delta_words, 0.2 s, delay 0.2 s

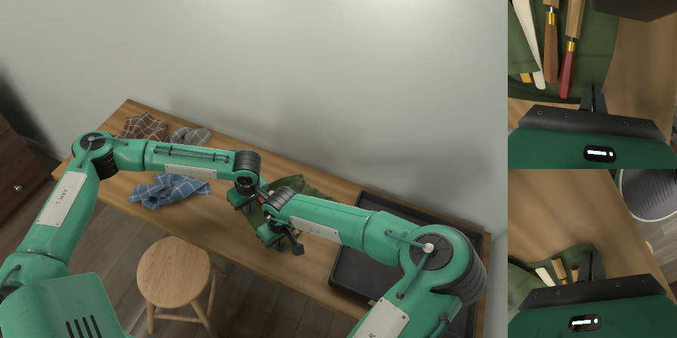R 67 914 418, 0 100 1, -81 1 -59, 4. L -14 913 528, 1 100 0, -82 1 -58, 4. Base. Camera 927, 0 80 60, 100 0 0

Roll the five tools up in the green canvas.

R right 13 down 1 near 19 tipnear 1 ccw 7 open 3 L left 2 down 1 near 30 ccw 7 open 3 B500500500
